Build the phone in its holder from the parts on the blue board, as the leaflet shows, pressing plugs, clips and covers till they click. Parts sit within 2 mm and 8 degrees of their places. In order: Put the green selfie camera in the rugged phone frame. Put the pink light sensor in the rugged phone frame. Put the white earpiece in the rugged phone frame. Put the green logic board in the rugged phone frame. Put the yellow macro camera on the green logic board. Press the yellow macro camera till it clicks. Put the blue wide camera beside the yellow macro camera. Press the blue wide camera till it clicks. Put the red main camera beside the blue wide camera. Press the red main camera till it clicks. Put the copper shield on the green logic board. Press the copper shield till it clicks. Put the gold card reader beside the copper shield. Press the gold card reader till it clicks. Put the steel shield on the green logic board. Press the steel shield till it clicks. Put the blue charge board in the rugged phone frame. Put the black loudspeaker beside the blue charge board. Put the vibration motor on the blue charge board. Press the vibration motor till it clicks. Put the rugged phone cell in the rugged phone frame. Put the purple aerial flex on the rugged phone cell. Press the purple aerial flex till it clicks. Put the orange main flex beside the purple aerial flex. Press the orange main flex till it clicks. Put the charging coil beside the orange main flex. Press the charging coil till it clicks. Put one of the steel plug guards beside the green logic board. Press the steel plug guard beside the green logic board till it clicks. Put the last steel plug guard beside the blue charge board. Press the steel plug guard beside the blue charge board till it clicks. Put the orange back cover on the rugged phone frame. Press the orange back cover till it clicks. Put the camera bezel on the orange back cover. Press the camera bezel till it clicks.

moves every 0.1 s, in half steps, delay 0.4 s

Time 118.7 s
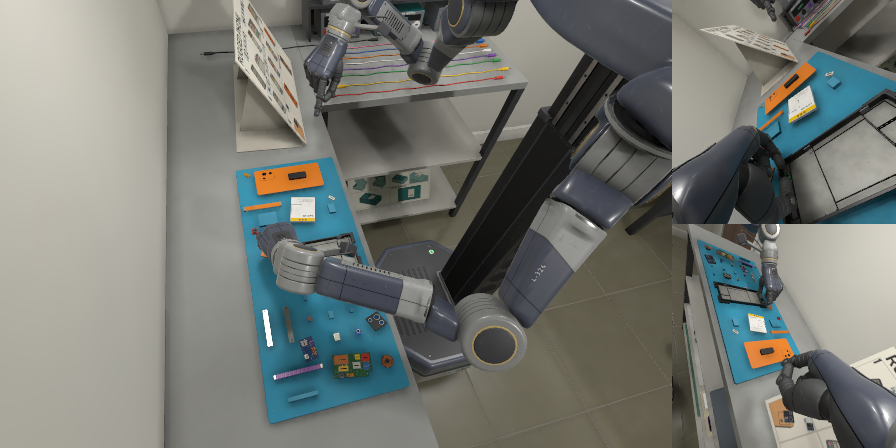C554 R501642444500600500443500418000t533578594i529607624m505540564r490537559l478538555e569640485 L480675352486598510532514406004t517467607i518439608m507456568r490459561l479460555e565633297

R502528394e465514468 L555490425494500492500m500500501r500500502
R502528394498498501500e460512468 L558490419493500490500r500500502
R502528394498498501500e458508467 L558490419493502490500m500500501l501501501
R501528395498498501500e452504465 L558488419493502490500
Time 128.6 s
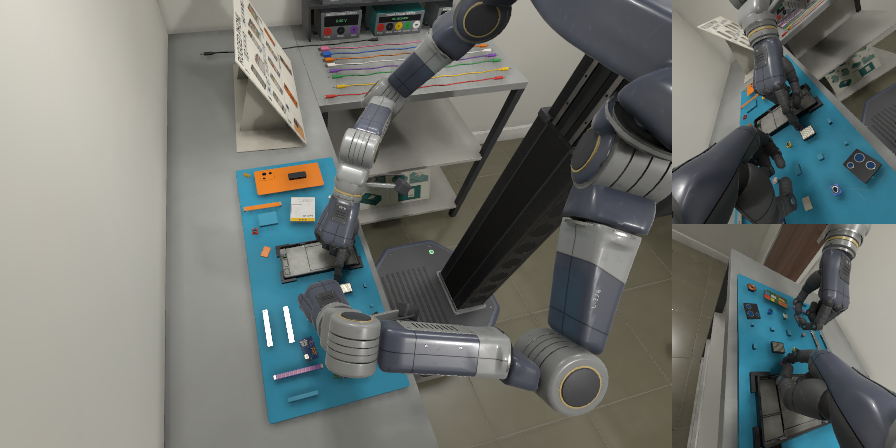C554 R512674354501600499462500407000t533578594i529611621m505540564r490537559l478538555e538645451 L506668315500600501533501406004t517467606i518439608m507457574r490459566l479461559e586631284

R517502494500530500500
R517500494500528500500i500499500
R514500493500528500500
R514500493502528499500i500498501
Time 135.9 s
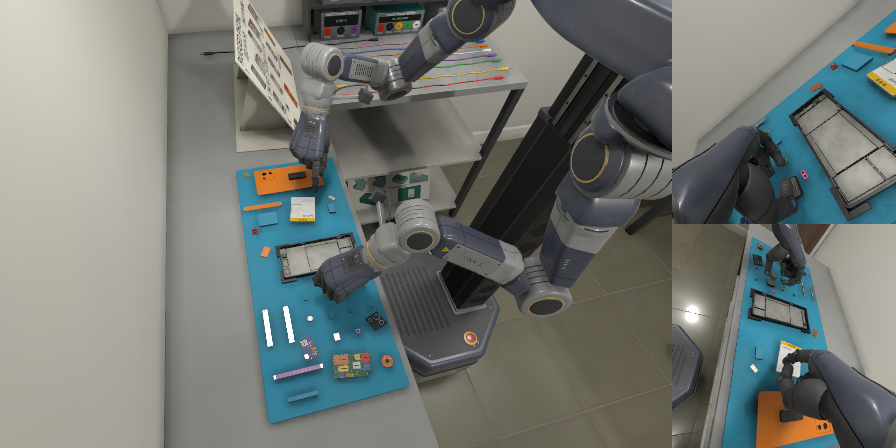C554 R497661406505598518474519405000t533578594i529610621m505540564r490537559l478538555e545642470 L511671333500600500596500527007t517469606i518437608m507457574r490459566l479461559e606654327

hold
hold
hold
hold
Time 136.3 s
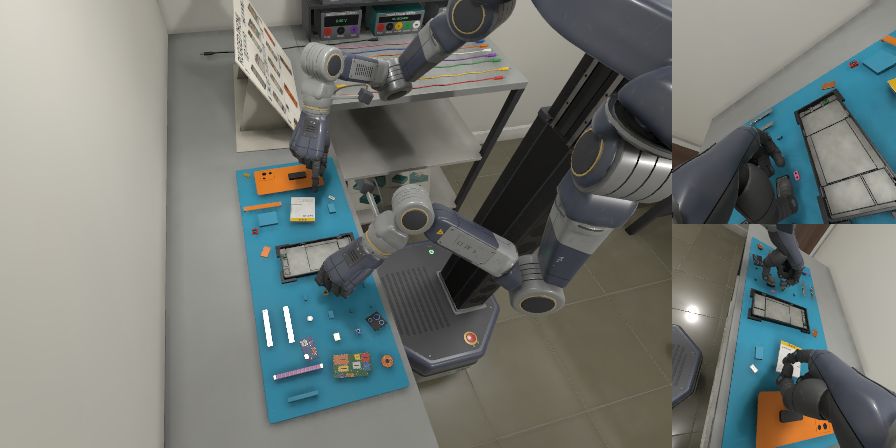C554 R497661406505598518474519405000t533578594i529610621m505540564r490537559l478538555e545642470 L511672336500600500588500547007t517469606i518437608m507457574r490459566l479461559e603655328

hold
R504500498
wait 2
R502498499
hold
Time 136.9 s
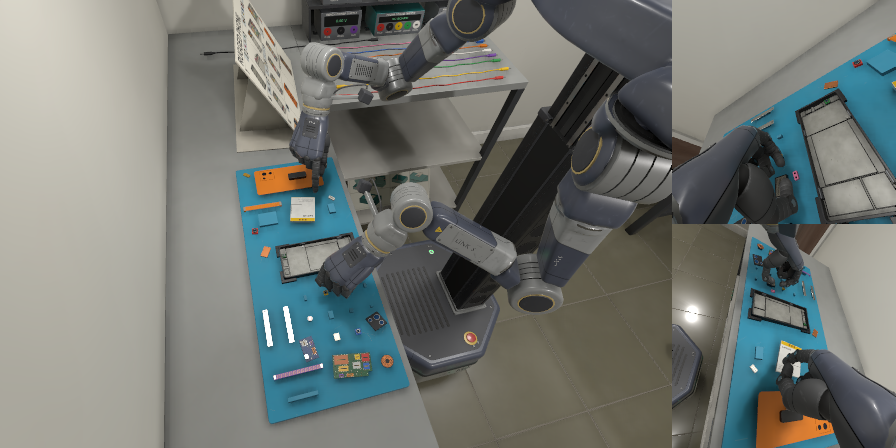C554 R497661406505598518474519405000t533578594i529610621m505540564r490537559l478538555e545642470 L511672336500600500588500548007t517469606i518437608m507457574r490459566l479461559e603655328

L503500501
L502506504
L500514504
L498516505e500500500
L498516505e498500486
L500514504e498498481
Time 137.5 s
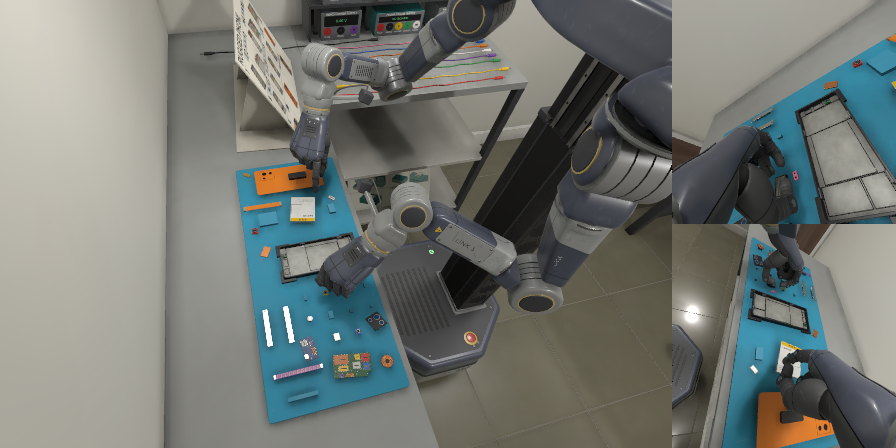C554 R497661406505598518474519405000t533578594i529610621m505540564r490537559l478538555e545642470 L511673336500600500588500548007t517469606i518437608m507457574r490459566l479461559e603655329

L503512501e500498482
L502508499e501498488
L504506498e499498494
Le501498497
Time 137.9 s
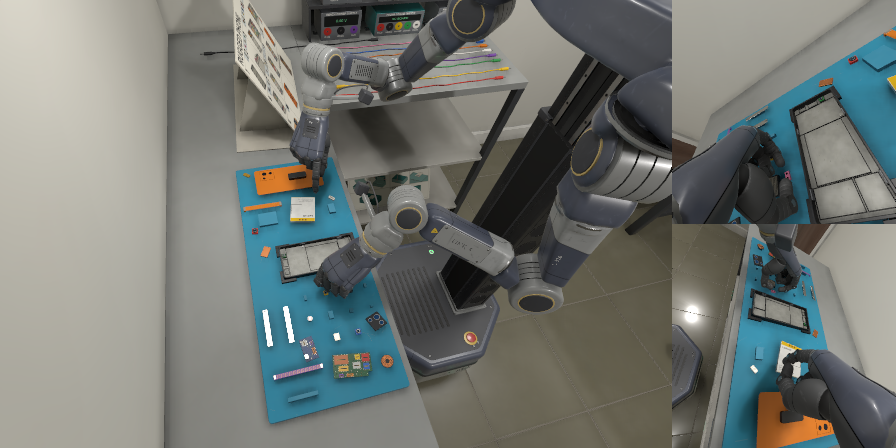C554 R497661406505598518474519405000t533578594i529610621m505540564r490537559l478538555e545642470 L510676337500600500588500548007t517469606i518437608m507457574r490459566l479461559e604655327

hold
hold
hold
Lt500495500i500505500
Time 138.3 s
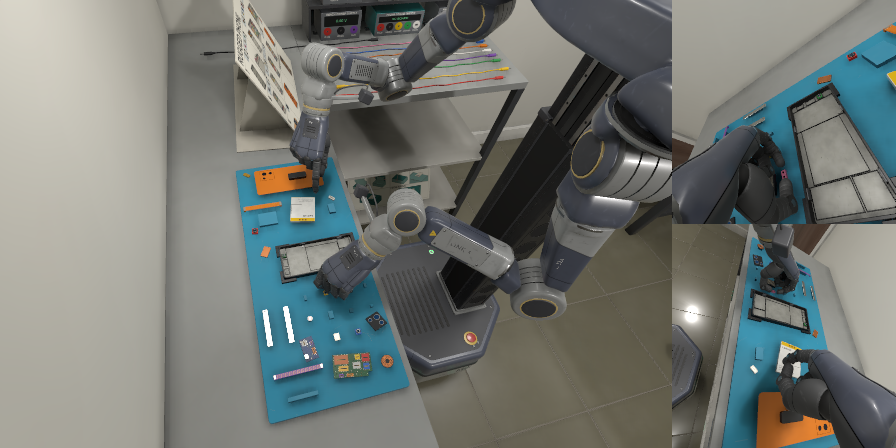C554 R497661406505598518474519405000t533578594i529610621m505540564r490537559l478538555e545642470 L511678337500600500588500548007t517469606i518437608m507457574r490459566l479461559e604654325

hold
Li500505500
Li501506500
Lt500503499i500501499
Lt501501499i501502498m500500499r500500499l500500499
Lt501499498m500500497r500500497l500500498
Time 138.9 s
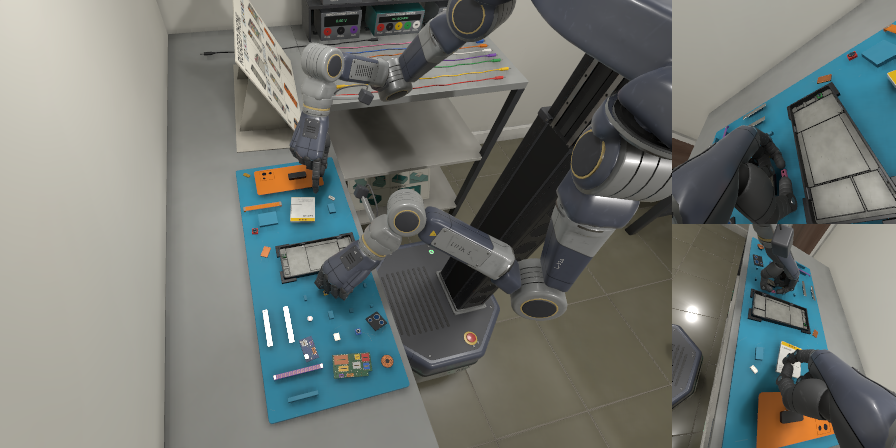C554 R497661406505598518474519405000t533578594i529610621m505540564r490537559l478538555e545642470 L511678337500600500588500548001t517465606i518441608m507457574r490459566l479461559e604654325

Li500503499l500500497
L502498499m500500497r500500497e496500497
L502492499i500503499m500500497l500499498e493500495
L503482501r499499498e489500496
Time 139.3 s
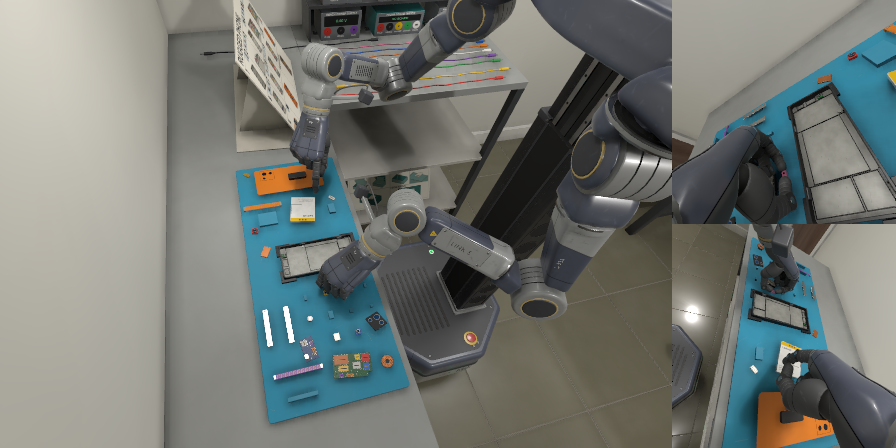C554 R497661406505598518474519405000t533578594i529610621m505540564r490537559l478538555e545642470 L511678337500600500588500548002t517467606i519443607m507457574r490459565l479461559e604654325

L503474501m500500498e487498495
L500476500500502500500e484498490
L496486502500508500500e485496483
L492492502500516500500
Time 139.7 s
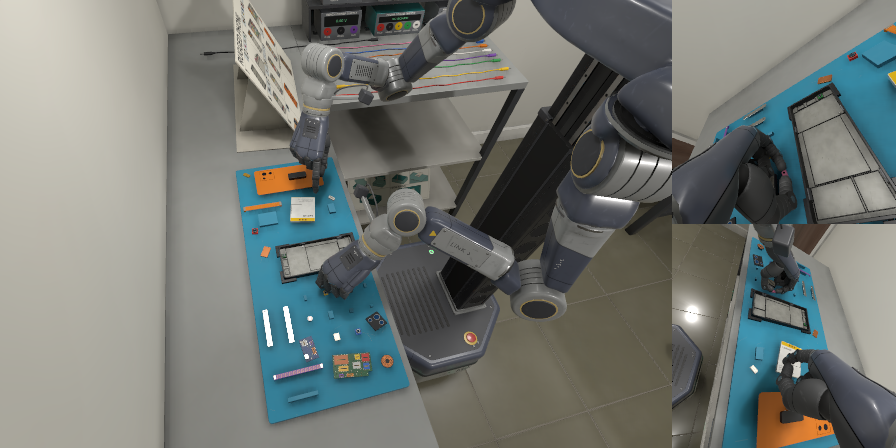C554 R497661406505598518474519405000t533578594i529610621m505540564r490537559l478538555e545642470 L510677337500600500588500548001t518466606i518443608m507456570r490460562l479461556e603654325

L489494501502524499500
L486494502501530497500
L484494503499534498500
L482494504500536500500
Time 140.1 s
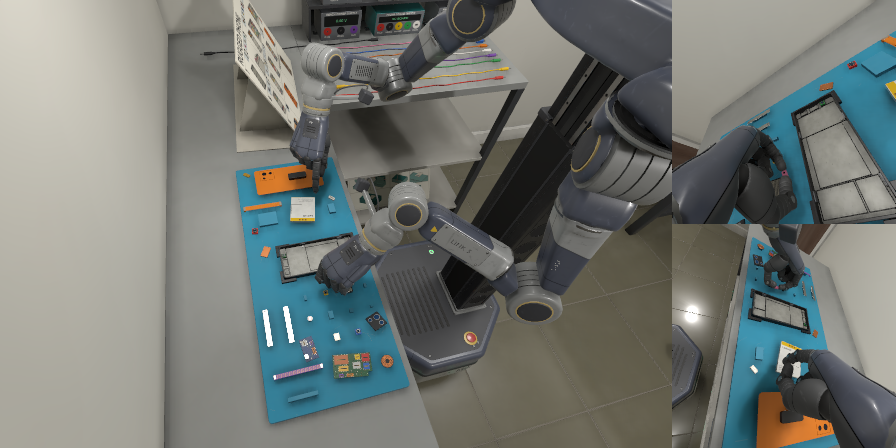C554 R497661406505598518474519405000t533578594i529610621m505540564r490537559l478538555e545642470 L510673337500600500590500544001t518466606i518443608m507456568r490459561l478460555e600654321

L481496502502536499500
L480498505501536497500
L480498505499536498500
L481498502500538500500e474476455
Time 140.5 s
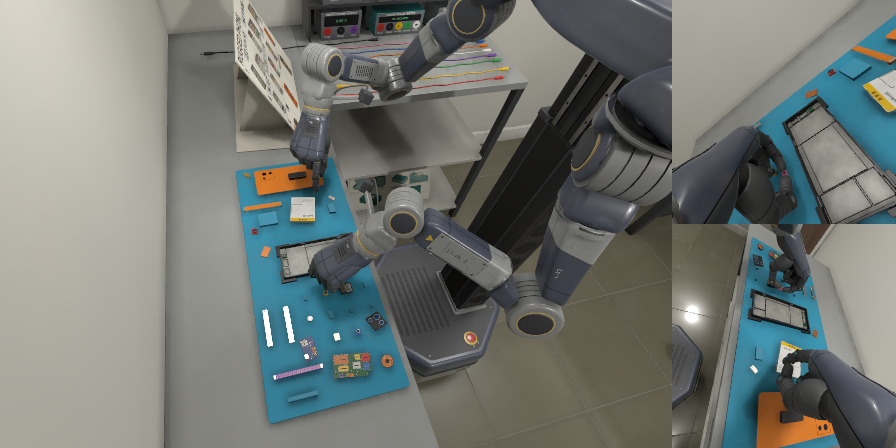C554 R497661406505598518474519405000t533578594i529610621m505540564r490537559l478538555e545642470 L506671338502600500598499522001t518466606i518443608m507456568r490459561l478460555e596651314

L481498502502536499500
L482498504502536499500
L482498504499536498500
L482498504499536498500t499499500
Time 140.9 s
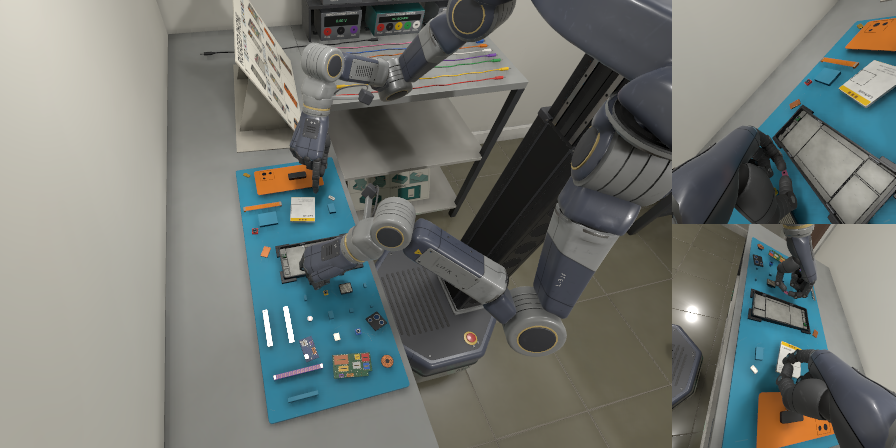C554 R497661406505598518474519405000t533578594i529610621m505540564r490537559l478538555e545642470 L501671339503600499600497494001t518466606i518443608m507456568r490459561l478460555e591647304

L480498505500536500500
L482500504500536500500
L482500504499536498500
L482500504499536498500
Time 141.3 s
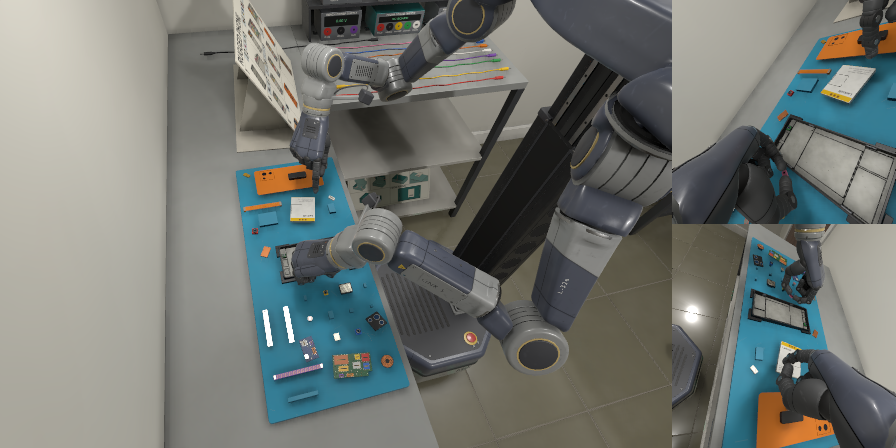C554 R497661406505598518474519405000t533578594i529610621m505540564r490537559l478538555e545642470 L497671339504600498594495467001t518466606i518443608m507456568r490459561l478460555e584641297

L480502505500536500500e464470484
L482502504500536500500
L482502504497536499500
L483502506497536499500
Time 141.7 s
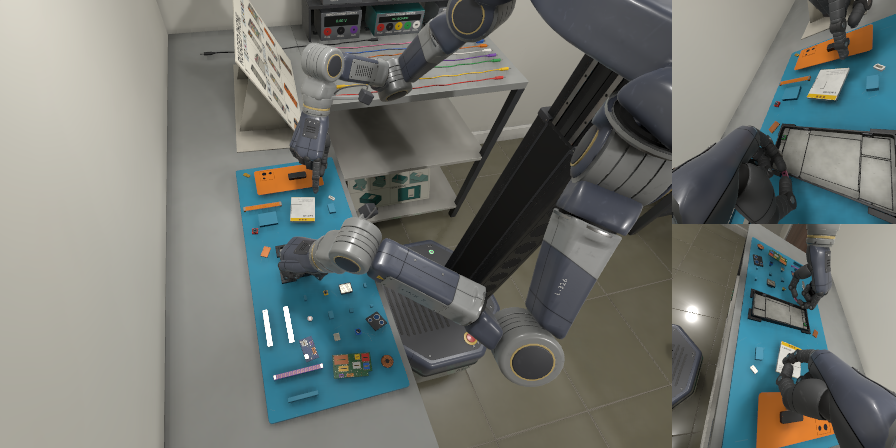C554 R497661406505598518474519405000t533578594i529610621m505540564r490537559l478538555e545642470 L493671340505600496582494443001t517466607i519444608m507456568r490459561l478460555e577636293

L483504506500536500500
L482504504500534500500
L484504503498532501500
L487504504498528501500
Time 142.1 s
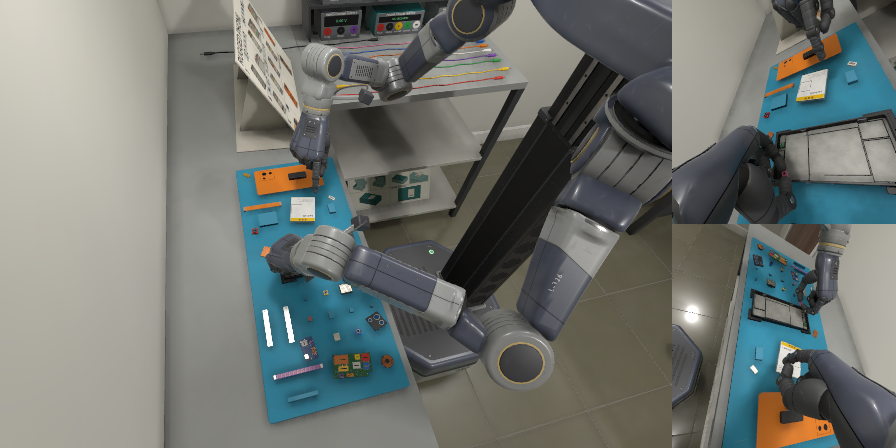C554 R497661406505598518474519405000t533578594i529610621m505540564r490537559l478538555e545642470 L488672341504600494563492423001t517466607i519444608m507456568r490459561l478460555e568630291

L493504503500520500500
L496502502500512500500
hold
hold
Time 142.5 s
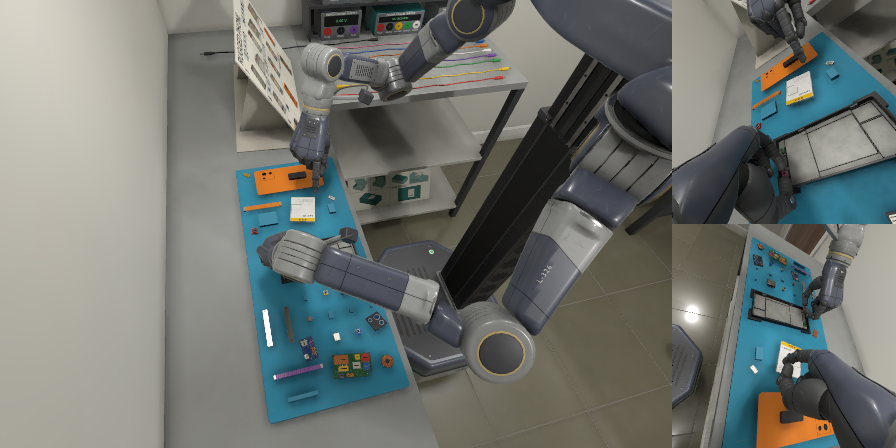C554 R497661406505598518474519405000t533578594i529610621m505540564r490537559l478538555e545642470 L484673342503600492541492409001t517466607i519444608m507456568r490459561l478460555e561626293

hold
L500506500504500494500
L498512501506502486500
L498510501506502486500
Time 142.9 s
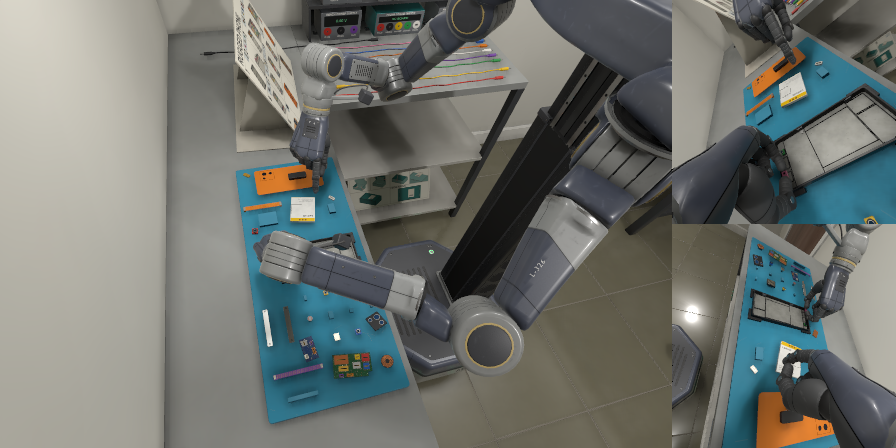C554 R497661406505598518474519405000t533578594i529610621m505540564r490537559l478538555e545642470 L483674343502600492534492406001t517466607i519444608m507456568r490459561l478460555e559625294

L498506501505502491500
hold
L502500499
hold
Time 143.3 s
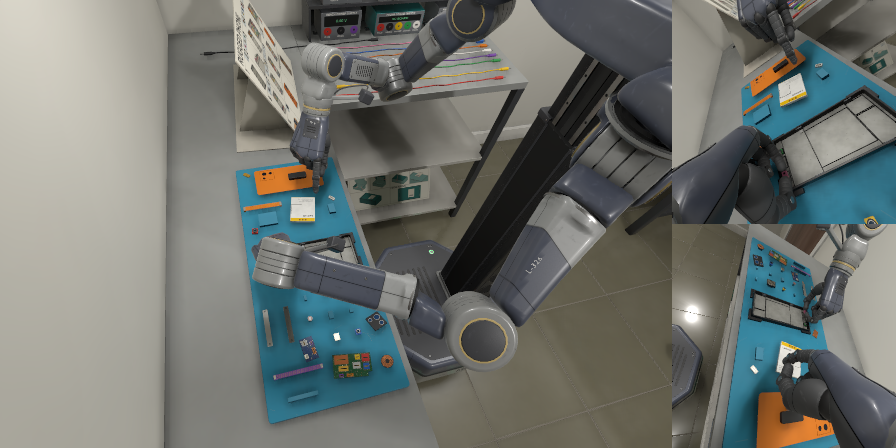C554 R497661406505598518474519405000t533578594i529610621m505540564r490537559l478538555e545642470 L482676343510599496533493406001t517466607i519444608m507456568r490459561l478460555e556624296

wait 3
Lt500499500i500501500
Lt500501500i500499500
Lt500503500i500498500
Li500497500
hold
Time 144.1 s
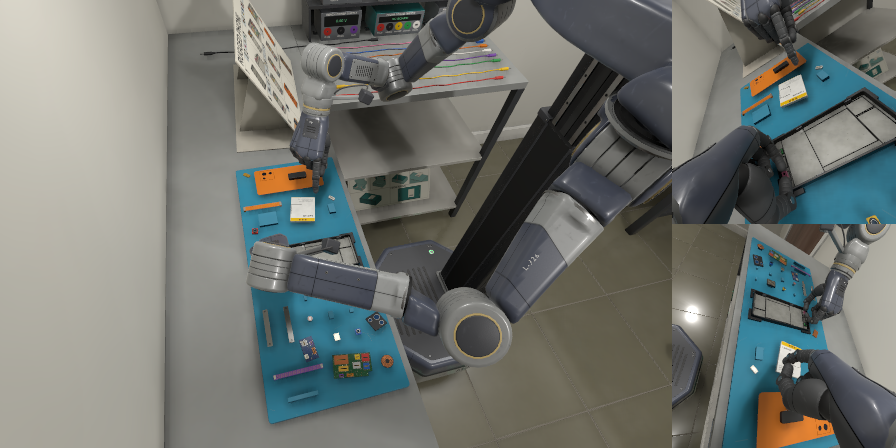C554 R497661406505598518474519405000t533578594i529610621m505540564r490537559l478538555e545642470 L482676343511599497532493405001t517467607i519444608m507456568r490459561l478460555e555624296

R503498505
R512490539500504500500 L502494499
R522480574500510500500 L502488499i499499500
R526474592500512500500 L503482501
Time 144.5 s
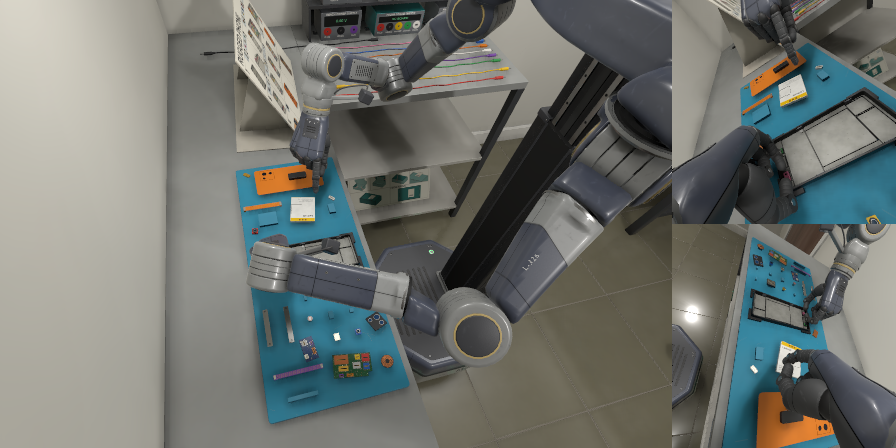C554 R497661406505598518474519405000t533578594i529610621m505540564r490537559l478538555e545642470 L482676343511599496532493405004t517469606i519442607m507456568r490459561l478460555e555624296

R525476588500510500500e549504523 L504480505t500499500i499498500m500500503r500500502l500500502e497490493
R515486555500506500500e527498518 L510484515501494502500t500498500m500500502r500501503
L516490528501486502500m500500502
L524494544501478502500m500500502r500501503l500500502
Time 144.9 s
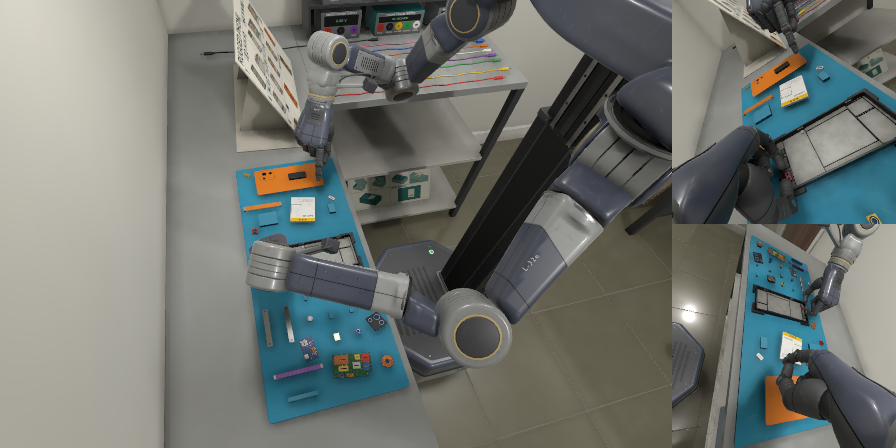C554 R500657419506598518468519407000t533578594i529610621m505540564r490537559l478538555e554644473 L482674343511599496532493406006t517469607i518441607m507456568r490459561l478460555e555623296

L531494560502472504500r500500502
L537492573501466506500m500500502
L542494582501462506500m499500502r500500501l501501501
L543496584500462504500
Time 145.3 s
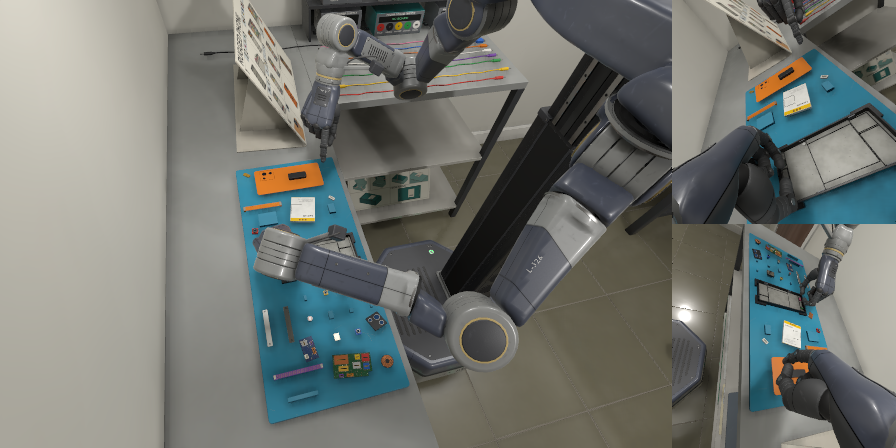C554 R502656426507598517466518408000t533578594i529610621m505540564r490537559l478538555e558644475 L485671349510599498541494409005t517468607i518439608m507457571r490460564l478460558e558625295

L542498586500462504500m500500502e512528525
L542500586501462506500
L542502582499462507500
L539502577498464505500
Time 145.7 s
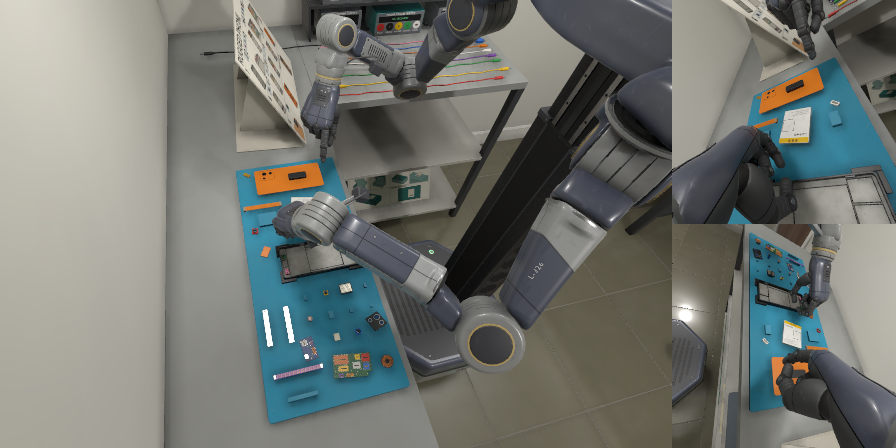C554 R502655426507598517466519408000t533578594i529610621m505540564r490537559l478538555e557644475 L492670364507600500561496421005t517467607i518439608m506457573r490460566l478460559e564631296

L535504568498468505500
L527506551499474503500
L519506535499482503500
L510504517499490503500
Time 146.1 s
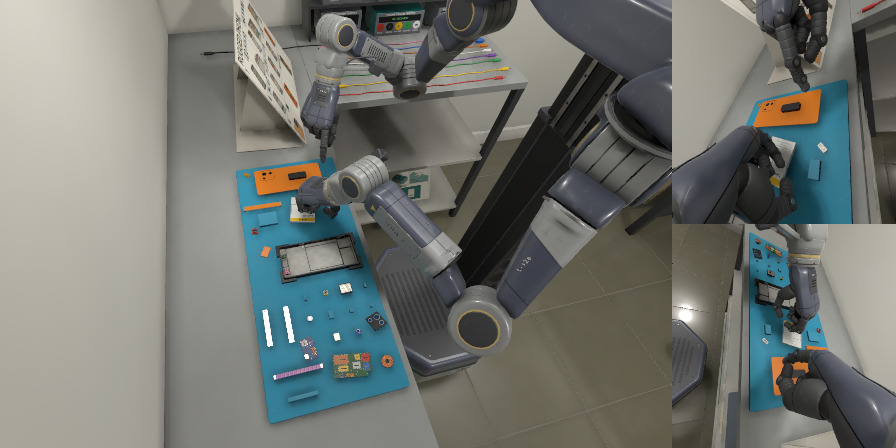C554 R502656426507598517466519408000t533578594i529610621m505540564r490537559l478538555e557644475 L502671384502600501583499444005t517467607i518439608m507457574r490460566l479461559e566639307

hold
hold
hold
hold
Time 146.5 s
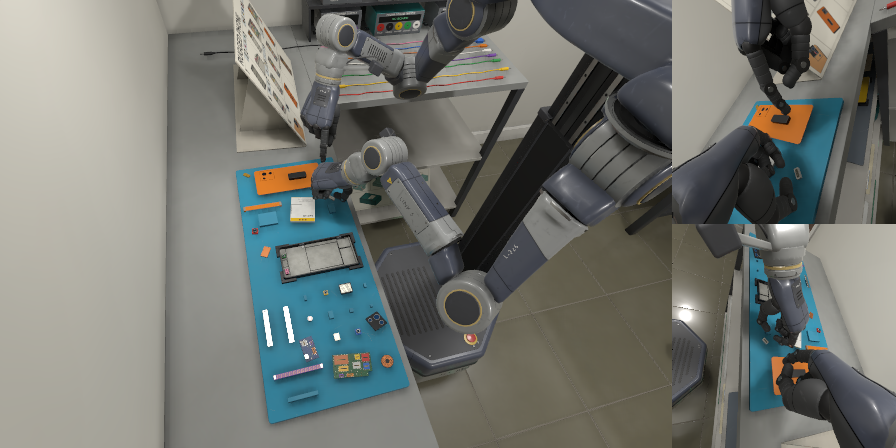C554 R502656426507598517466519408000t533578594i529610621m505540564r490537559l478538555e557644475 L506672393500600500589500455005t517467607i518439608m507457574r490460566l479461559e565642313

L503512507t500503499i499497500
L504524513
L505524511t500503500
L504516503i500499500
L502510499
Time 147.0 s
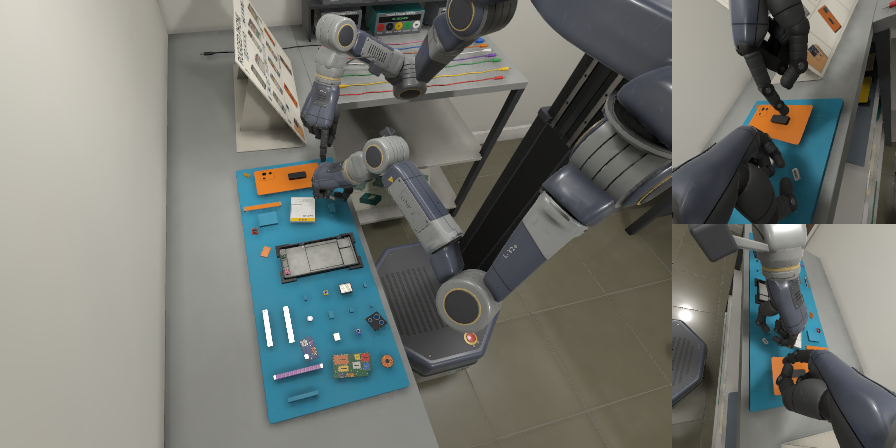C554 R502656426507598517466519408000t533578594i529610621m505540564r490537559l478538555e557644475 L506673393500600500590500456005t517468607i518438608m507457574r490460566l479461559e565643314

hold
L504502498
Le495494494
hold
